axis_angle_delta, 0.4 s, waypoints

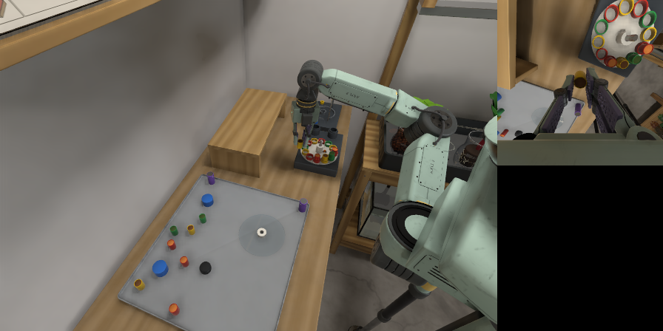R 649 -222 165, 1 0 -100, -73 -69 -1, 20. Base. Camera 295 427 762, 49 -51 -71, -74 -67 -3

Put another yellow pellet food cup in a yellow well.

position: -6.1 -15.2 -2.6; rotation: -0.02 0.06 1.00 7.0; gripper: 1.5
